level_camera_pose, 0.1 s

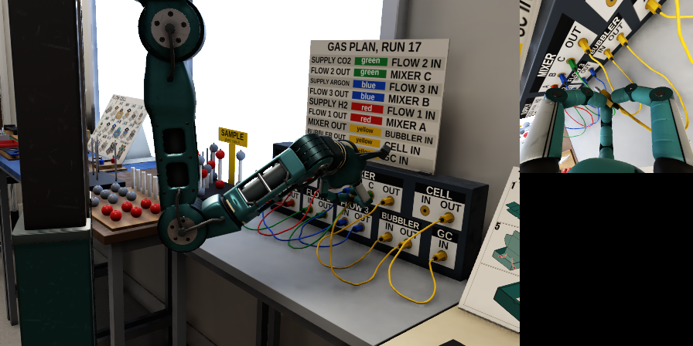R 218 292 1066, 39 74 54, -42 67 -61, 11, tips 0 -9 133, 15 8 137, -14 8 137. Base. Camera 456, 1 22 98, 100 -3 0
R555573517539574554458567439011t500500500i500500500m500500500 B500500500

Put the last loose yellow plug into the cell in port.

R567574512550574545447567448000i490494493m511494493
